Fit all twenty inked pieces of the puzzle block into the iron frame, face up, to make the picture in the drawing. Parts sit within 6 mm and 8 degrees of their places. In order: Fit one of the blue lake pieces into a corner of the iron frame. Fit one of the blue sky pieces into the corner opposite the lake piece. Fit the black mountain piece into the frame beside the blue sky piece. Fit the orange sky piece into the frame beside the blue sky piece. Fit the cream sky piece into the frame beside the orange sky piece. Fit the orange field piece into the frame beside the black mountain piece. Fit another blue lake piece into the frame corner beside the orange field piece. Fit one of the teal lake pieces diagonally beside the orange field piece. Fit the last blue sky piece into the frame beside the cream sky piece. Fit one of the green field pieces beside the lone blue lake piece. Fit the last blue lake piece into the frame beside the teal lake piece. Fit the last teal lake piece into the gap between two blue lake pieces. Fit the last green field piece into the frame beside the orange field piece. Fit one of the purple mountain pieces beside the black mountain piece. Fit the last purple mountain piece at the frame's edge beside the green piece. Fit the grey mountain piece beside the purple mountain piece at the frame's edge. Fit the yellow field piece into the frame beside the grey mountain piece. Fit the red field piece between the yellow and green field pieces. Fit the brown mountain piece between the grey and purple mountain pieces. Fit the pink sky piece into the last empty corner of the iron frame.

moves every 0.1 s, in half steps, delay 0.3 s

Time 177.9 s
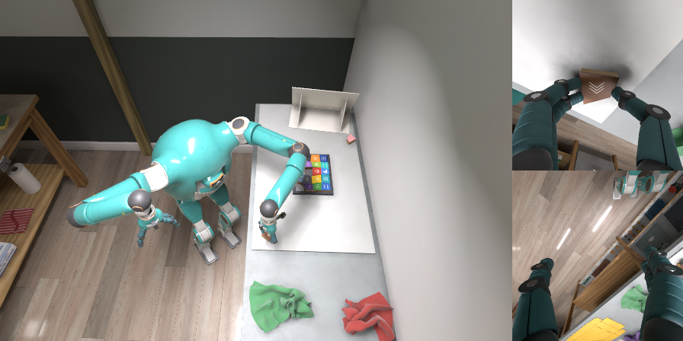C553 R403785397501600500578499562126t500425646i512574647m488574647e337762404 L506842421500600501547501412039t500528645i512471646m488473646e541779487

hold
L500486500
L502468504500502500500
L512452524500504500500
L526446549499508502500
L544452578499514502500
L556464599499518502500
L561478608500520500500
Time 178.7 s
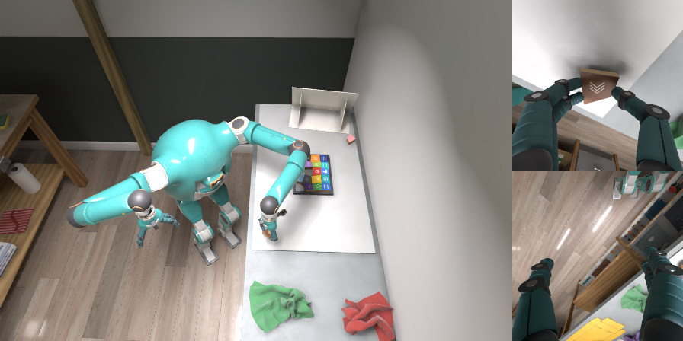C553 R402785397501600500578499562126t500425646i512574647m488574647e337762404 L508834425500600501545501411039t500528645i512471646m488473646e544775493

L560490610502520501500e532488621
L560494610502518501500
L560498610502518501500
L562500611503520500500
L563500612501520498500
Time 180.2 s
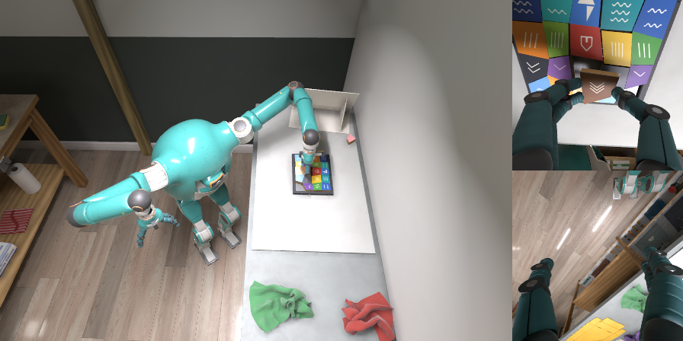C553 R403785397501600500578499562126t500425646i512574647m488574647e337762404 L555832507499600501496501400039t500528645i512471646m488473646e539768580

hold
hold
hold
L501504498
L501506498
L500508500
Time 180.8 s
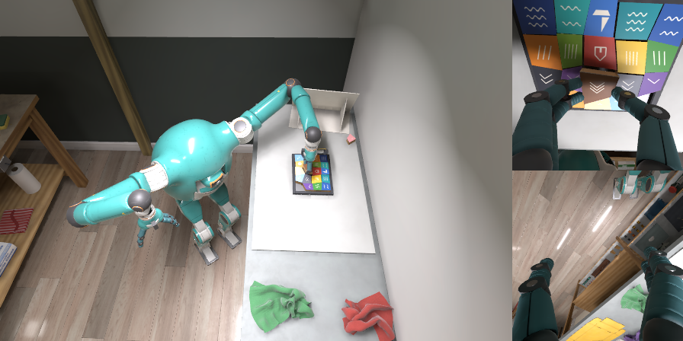C553 R403785397501600500578499562126t500425646i512574647m488574647e337762404 L556833509499600501495501400039t500528645i512471646m488473646e538768581

L500508500
L500510500
L500512500
L500510500500502500500
L500506500t500486496i500512498m500510498
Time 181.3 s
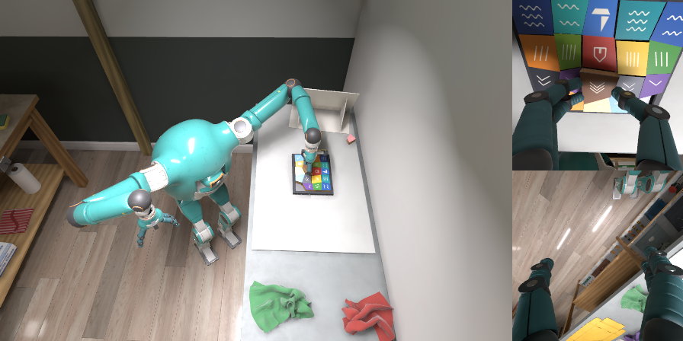C553 R403785397501600500578499562126t500425646i512574647m488574647e337762404 L557835509499600501495501400039t500528645i512471646m488473646e538768581

Lt500495499i500504499m500503499
Lt500501500i500499500m500499500
Lt500502500i500498500m500498500
Lt500503500i500497500m500497500
Lt500503500i500497500m500497500
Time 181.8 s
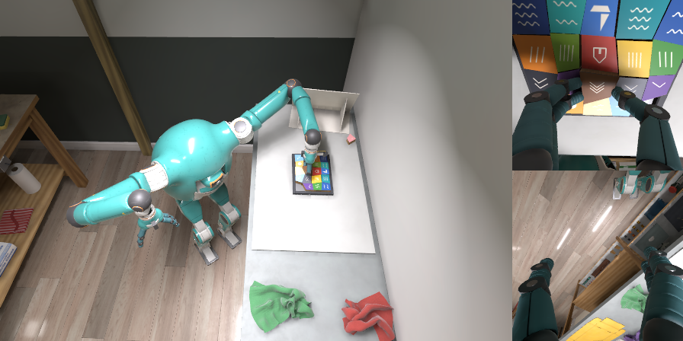C553 R403785397501600500578499562126t500425646i512574647m488574647e337762404 L556837509499600501494501400041t500529645i512470646m488472646e539768581

Lt500503500i500498500m500497500
Lt500503500m500497500
hold
Li500499500
hold
hold
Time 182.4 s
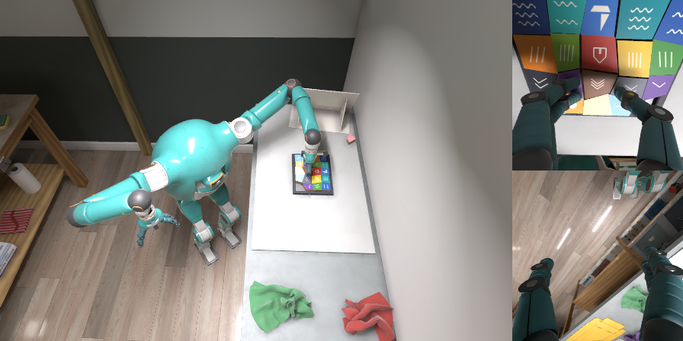C553 R403785397501600500578499562126t500425646i512574647m488574647e337762404 L557837509499600501494501400050t500534645i512467646m488467646e539768581

L500480500
L502460501500498500500
L519466504500484500500
L541482508500466500500
L552492514498446499500t500496500i500503500m500503500e503508500
L556494519500430497500t500500501i500500501m500500501
L553494522500424497500t500495500i500504500m500504500
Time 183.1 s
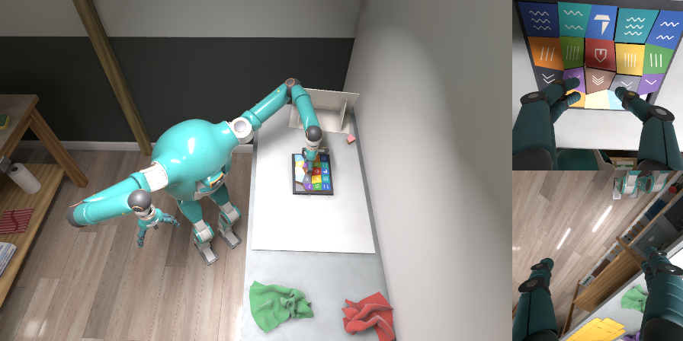C553 R402785397501600500578499562126t500425646i512574647m488574647e337762404 L559831510499600501502501400050t500534645i512466646m488467646e538768581

L554496525500424497500t500501500i500499500m500499500
L555496526500424497500m500499500
L554498528501422498500i500499500
L551498528500424500500
L552498531500422500500
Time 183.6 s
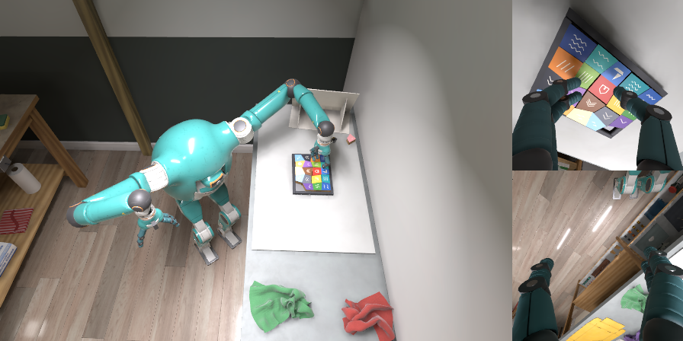C553 R402785397501600500578499562126t500425646i512574647m488574647e337762404 L576829516501600500569499428047t500532645i512468647m488469646e538769581

L550498533500424500500
L549500534500424500500
L548500536500422500500
L544500538501424498500
L542500541501424498500
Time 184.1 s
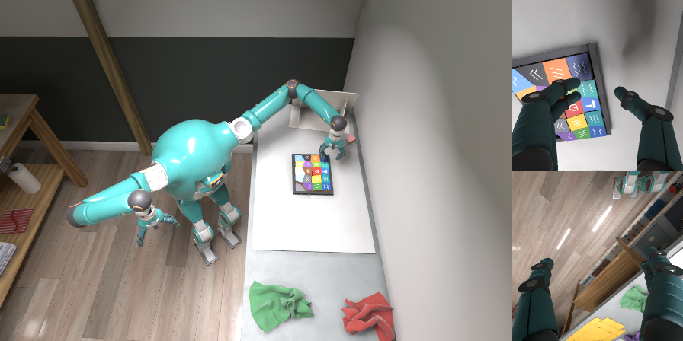C553 R403785397501600500578499562126t500425646i512574647m488574647e337762404 L590828524500600500600500493049t500533645i512467647m488468646e540769579

L540500543500422500500
L538500543500422500500
L535502546500424500500
L534502548501424498500
L531502548501424498500
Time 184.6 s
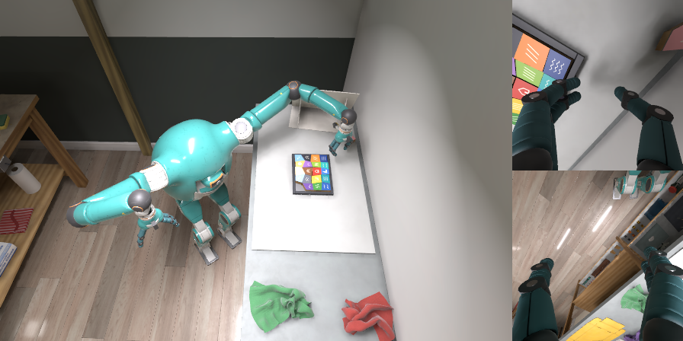C553 R402785397501600500578499562126t500425646i512574647m488574647e337762404 L601828534499600501583500556049t500533645i512467647m488468646e541769578

L528504549500424500500
L530506550498424499500
L530508550501424498500
L530510547501424498500
L528512546500424500500
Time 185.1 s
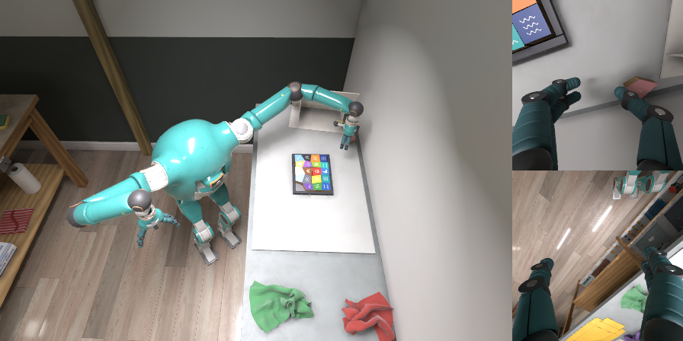C553 R403785397501600500578499562126t500425646i512574647m488574647e337762404 L611829549499600500517500599049t500533645i512467647m488468646e542770576

L526514545500426500500
L521514538500438500500
L516512529501452498500
L512510521501466498500
L507506510500480500500
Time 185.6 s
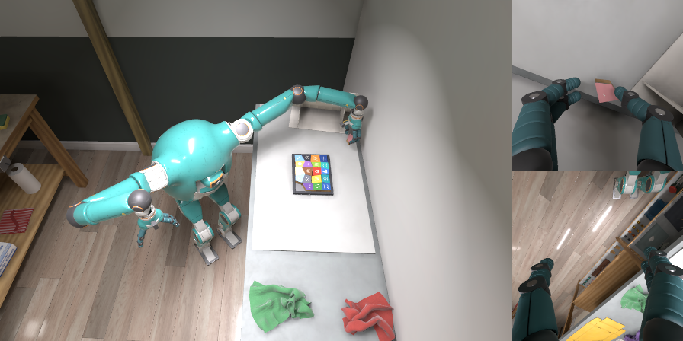C553 R403785397501600500578499562126t500425646i512574647m488574647e337762404 L619833561498600500451499587049t500533645i512467647m488468646e546774572

L504502505
hold
hold
hold
hold
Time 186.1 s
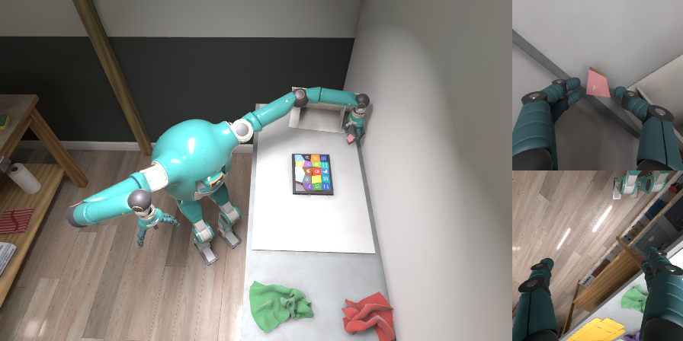C553 R402785397501600500578499562126t500425646i512574647m488574647e337762404 L620834564499600500437499577049t500533645i512467647m488468646e547775571

L500514500
L500526500498498499500
L500530500
L500526500t500496500i500504500m500504500
L500520500t500488500i500512500m500512500
L500514500i500512500
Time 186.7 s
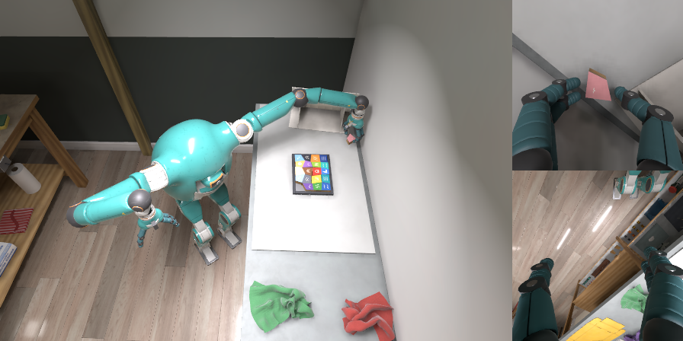C553 R403785397501600500578499562126t500425646i512574647m488574647e337762404 L620839564499600500436500577049t500533645i512467647m488468646e547776572

Lt500495499i500504499m500504499
Lt500490497i500507498m500508498
Lt500483494i500511496m500514496
Lt500482493i500513496m500515495
Lt500482493i500514496m500517495
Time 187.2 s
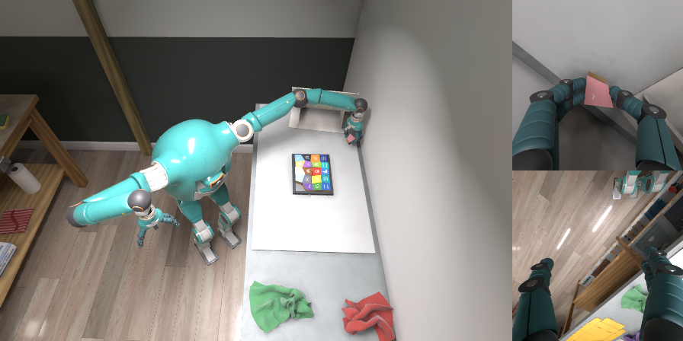C553 R402785397501600500578499562126t500425646i512574647m488574647e337762404 L620842564499600499436500577032t500525645i512476646m488475646e547776572

hold
hold
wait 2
L500484500
L498468496500502500500
L491452476501514498500
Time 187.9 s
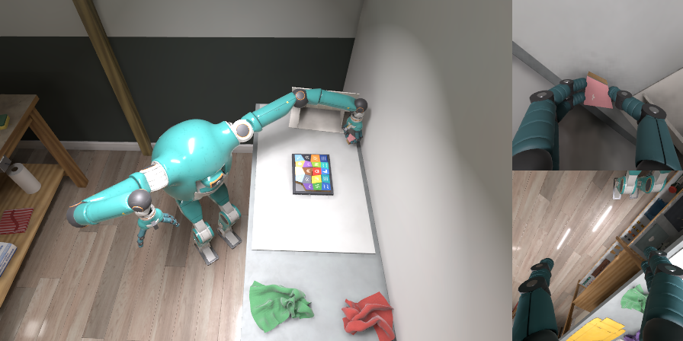C553 R403785397501600500578499562126t500425646i512574647m488574647e337762404 L620842564499600499436500577030t500523645i512478646m488475646e547776572

L483446450501528498500
L468448426500546500500
L453456410499562502500
L440470400498570499500
L434484398498570499500
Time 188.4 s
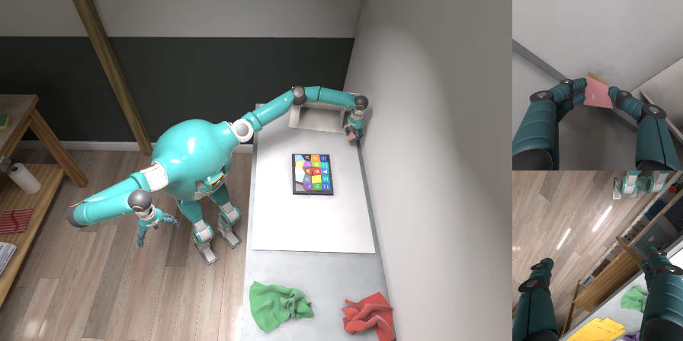C553 R403785397501600500578499562126t500425646i512574647m488574647e337762404 L616830554500600500454500589030t500523645i512478646m488475646e544772574

L431494398499570502500
L428500399499570502500
L426506402499570502500
L424508405499570502500
L420512407500570503500
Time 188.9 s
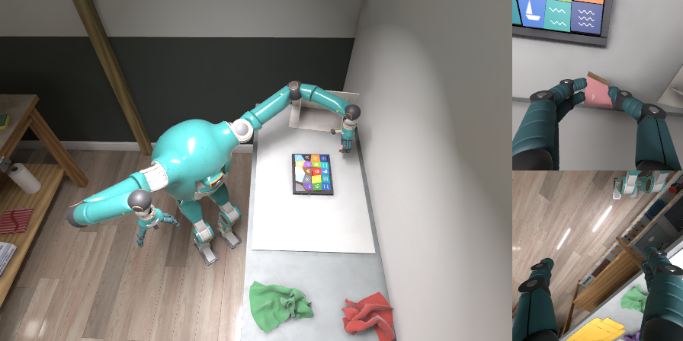C553 R402785397501600500578499562126t500425646i512574647m488574647e337762404 L600825529500600500512500599030t500523645i512478646m488476646e541768577

L416514412502570501500
L410518417500570500500
L405520426499568502500
L400520433499568502500
L402518441499566502500e517506468
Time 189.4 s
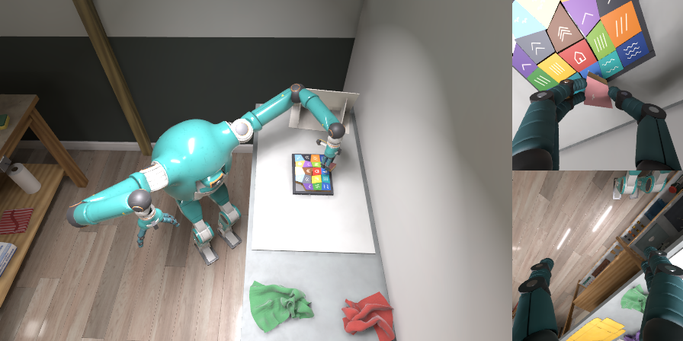C553 R403785397501600500578499562126t500425646i512574647m488574647e337762404 L577828505500600500571500570030t500523645i512478646m488476646e545771572

L413512452499558502500e516506469
L428506463500546500500
L450506477502532501500
L470500487499518502500
L486500495499508502500
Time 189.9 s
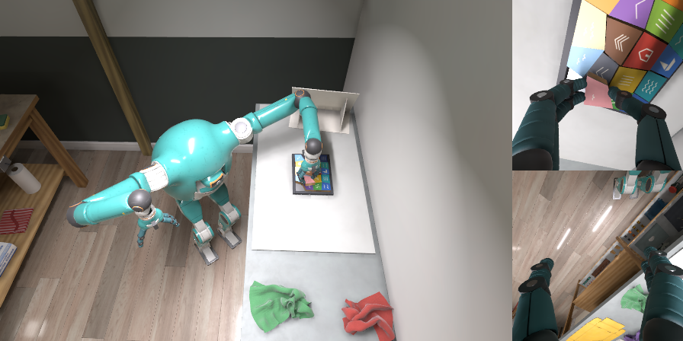C553 R402785397500600500578499562126t500425646i512574647m488574647e337762404 L551833490500600500598500518030t500523645i512478646m488476646e550774563

hold
hold
hold
hold
L500506500
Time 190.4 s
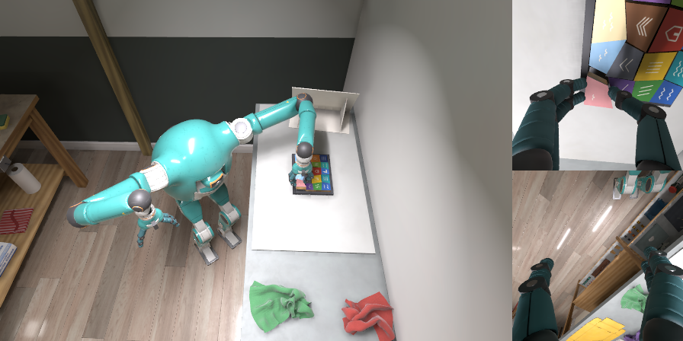C553 R403785397501600500578499562126t500425646i512574647m488574647e337762404 L546833487499600500600501506030t500523645i512478646m488476646e551775562

L500512500
L500514500
L500514500
L502510504498500499500
L501504508498500496500
L500500507497500490500
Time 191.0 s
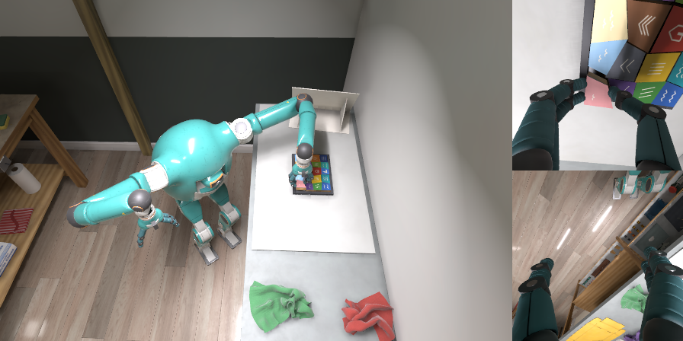C553 R403785397501600500578499562126t500425646i512574647m488574647e337762404 L546836487499600500600501506030t500523645i512478646m488476646e551775562

L498502503495500486500
L496504502495500486500
L493506502495500486500
L494504501496500489500
L496500502498500493500
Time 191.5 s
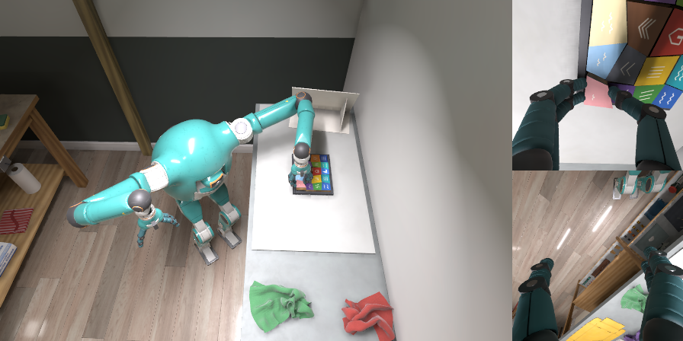C553 R402785397501600500578499562126t500425646i512574647m488574647e337762404 L546837488507600497600493506030t500523645i512478646m488476646e549774564

L497500500
L498502499t500487496i500510498m500513497
L500502500t500495499i500503499m500505499
Lt500501500i500499500m500499500
Lt500502500i500498500m500498500
